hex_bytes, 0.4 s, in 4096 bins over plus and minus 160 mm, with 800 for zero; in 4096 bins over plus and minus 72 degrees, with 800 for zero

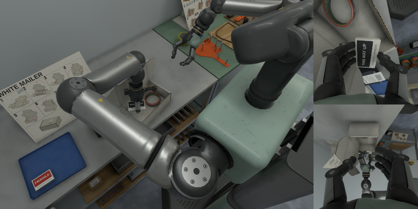R 102 741 773, -54 69 -47, 74 14 -65, 46, tips 0 -33 145, 23 31 147, 0 31 146, -23 31 147. L -112 840 563, -7 100 5, 15 5 -99, 50, tips 0 37 145, 23 -31 147, 0 -31 147, -23 -31 147. Base. Camera 961, -1 83 56, 100 2 0

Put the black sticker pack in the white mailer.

7FD7FD804800800800A3B80080080080080080080080080080080080089A74BBB18027F7834B81800800800800800800800800800800800800800800800
